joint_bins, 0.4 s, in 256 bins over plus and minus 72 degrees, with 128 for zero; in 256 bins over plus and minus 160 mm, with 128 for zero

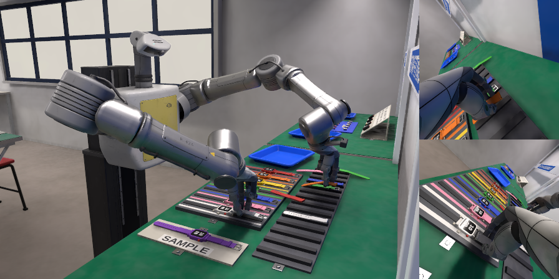R joints 94 74 -110 111 -46 32 112, 520 -167 26, 10 0 -100, 1 100 0, 15, tips 16 34 134, 25 65 135, 7 66 135, -11 47 60. L joints 108 27 -115 61 -81 90 -53, 705 113 48, 0 0 -100, -18 -98 0, 15, tips 16 -35 134, 25 -67 135, 7 -66 135, -11 -44 65. Torso joints 571. Base. Camera 850 -956 444, -47 85 -24, 88 48 -1

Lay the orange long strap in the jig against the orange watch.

128 128 128 128 128 128 128 2 128 128 128 128 128 128 128 128 128 128 128 128 135 142 130 166 132 132 154 2 128 128 128 128 128 128 128 128 128 128 127 126 128 128 128 128
